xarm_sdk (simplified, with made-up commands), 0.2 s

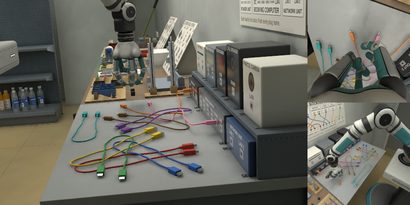R 511 376 100, -1 0 -100, 77 -64 -1, 40, tips 0 28 100, 21 -7 147, 17 23 147, -17 23 147, -21 -7 146. Base. Camera 522 -1170 379, 5 97 -23, 100 -6 -7
arm.set_servo_cartesian([510.5, 376.0, 100.0, -179.6, 0.2, 50.5])
arm.set_gripper_position(218)
arm.move_thumb(0.0, 28.4, 99.6)
arm.move_index(21.0, -6.8, 146.8)
arm.move_middle(16.5, 22.7, 146.8)
arm.move_ring(-16.6, 22.9, 146.6)
arm.move_little(-21.3, -7.0, 146.4)
base.move(0.0, 0.0, 0.0)

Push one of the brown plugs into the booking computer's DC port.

arm.set_servo_cartesian([510.0, 375.6, 100.3, -179.6, 0.2, 50.5])
arm.move_thumb(0.0, 28.3, 99.6)
arm.move_index(20.6, -6.6, 146.1)
arm.move_middle(16.7, 22.8, 146.9)
arm.move_ring(-16.6, 23.4, 146.6)
arm.move_little(-21.4, -6.9, 146.3)
base.move(1.0, -52.3, 0.0)
